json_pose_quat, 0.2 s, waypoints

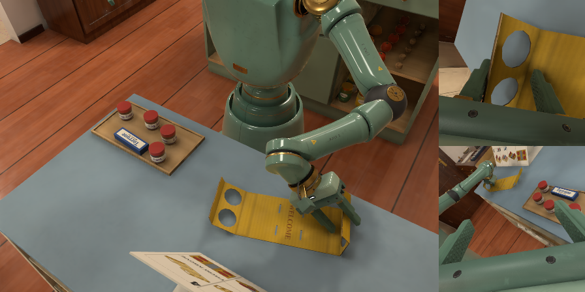R 372 -225 1093, 41 85 -34, 78 -52 -36, 110. L 497 546 816, -12 73 -67, 33 -61 -72, 54. Base. Camera 993 640 1568, -50 -45 -74, -64 77 -4
{"right": {"position": [0.372, -0.225, 1.093], "rotation": [0.396, -0.764, -0.292, -0.417], "gripper": 0.110}, "left": {"position": [0.497, 0.546, 0.816], "rotation": [0.403, -0.898, -0.177, -0.012], "gripper": 0.054}, "base": [0.000, 0.000, 0.000]}

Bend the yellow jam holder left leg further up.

{"right": {"position": [0.373, -0.223, 1.094]}, "left": {"position": [0.497, 0.543, 0.801], "rotation": [0.410, -0.897, -0.166, 0.000], "gripper": 0.040}, "base": [0.000, 0.000, 0.001]}
